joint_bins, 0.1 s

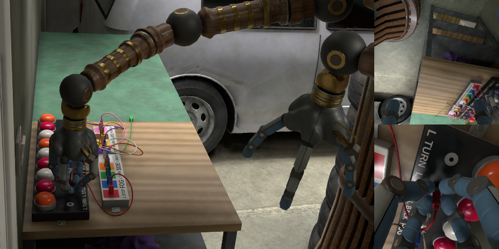R joints 9 77 -97 52 81 -77 70, 843 -31 60, 2 -5 -100, 90 -43 4, 16, tips 0 -17 179, 18 0 179, 1 18 179, -18 -1 179. L joints 98 97 -84 143 -75 78 102, 394 368 322, 5 -20 -98, 53 83 -15, 195, tips 0 110 179, 110 0 179, 0 -110 179, -110 0 179. Torso joints 451. Base. Camera 891 1336 885, -23 -88 -42, -97 21 10

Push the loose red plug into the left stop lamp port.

128 128 128 128 128 128 128 1 128 128 128 128 128 128 128 128 128 128 128 128 128 128 128 128 128 128 128 255 128 128 128 128 128 128 128 128 128 128 128 128 128 128 128 128
